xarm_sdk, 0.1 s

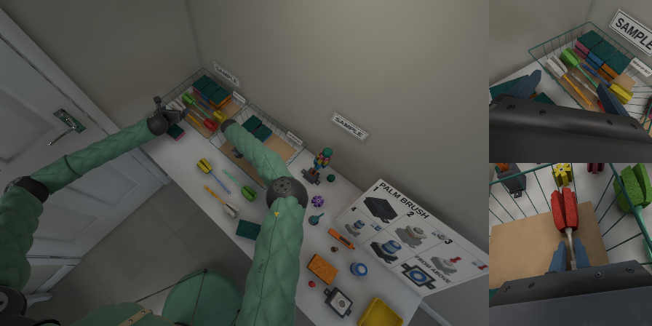R 820 34 30, -23 -69 -68, -95 31 0, 17. L 867 482 150, 78 27 -57, 33 -95 0, 107. Base. Camera 399 -142 1040, 36 20 -91, 43 -90 -3
right.set_servo_cartesian([819.9, 34.5, 29.9, -179.8, -46.9, -108.2])
right.set_gripper_position(129)
left.set_servo_cartesian([867.0, 481.7, 150.2, 179.9, -55.1, 19.1])
left.set_gripper_position(823)
base.move(0.0, 0.0, 0.0)

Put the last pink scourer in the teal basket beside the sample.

right.set_servo_cartesian([819.7, 33.7, 37.4, -179.8, -46.9, -108.2])
left.set_servo_cartesian([861.3, 483.6, 150.0, 179.9, -55.1, 17.6])
